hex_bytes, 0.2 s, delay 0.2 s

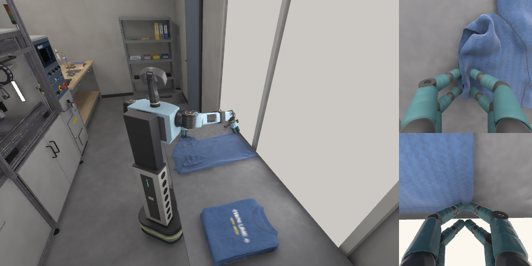R 360 966 1468, 39 91 11, -27 0 96, 2, tips 18 -8 131, 19 11 131, -19 6 132, -19 -9 131. L -133 973 1395, 0 100 -5, 1 -5 -100, 13, tips 18 14 131, 19 -15 131, -19 -16 131, -19 14 132. Base. Camera 1810, 0 56 83, 100 -1 0

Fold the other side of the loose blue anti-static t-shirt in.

800800800800800800FFF8068118018007DD7FB8007F17FF8008287FE7F48227FF800800800FFF8007CC8018008238018008278018007D37F4800800800
